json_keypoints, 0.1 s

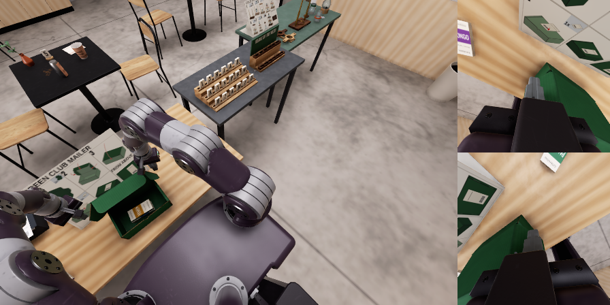R 520 -80 959, 0 0 -100, -47 -88 1, 0. L 538 259 962, 0 -1 -100, 37 -93 0, 0. Base. Camera -8 -47 1755, 36 -37 -86, -71 -71 0
{"right": {"points": [521.0, -79.5, 1079.4, 525.2, -71.2, 959.4, 515.7, -88.8, 959.5]}, "left": {"points": [538.5, 259.8, 1082.5, 542.0, 249.8, 962.5, 534.6, 268.4, 962.4]}, "base": [0.0, 0.0, 0.000]}

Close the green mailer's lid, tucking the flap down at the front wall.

{"right": {"points": [519.1, -77.6, 1077.9, 523.2, -69.3, 957.8, 513.6, -87.2, 958.0]}, "left": {"points": [535.4, 256.3, 1081.3, 538.9, 246.3, 961.3, 531.4, 264.9, 961.3]}}
